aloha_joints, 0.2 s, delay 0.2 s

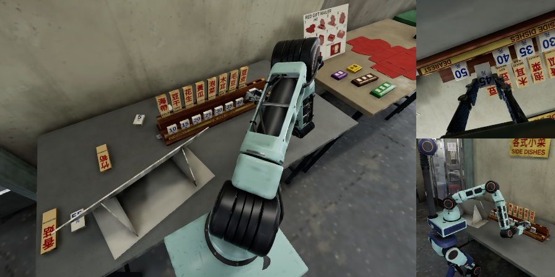R joints 50 63 -22 101 119 92 28, 487 -428 903, 99 4 -11, -3 100 7, 40. Torso joints 332. Base. Camera -15 99 1460, 53 -29 -80, -48 -88 0
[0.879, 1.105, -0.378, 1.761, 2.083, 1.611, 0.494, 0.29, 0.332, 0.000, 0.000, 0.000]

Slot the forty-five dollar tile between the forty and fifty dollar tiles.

[0.885, 1.133, -0.370, 1.740, 2.078, 1.611, 0.497, 0.22, 0.332, 0.000, 0.000, 0.000]
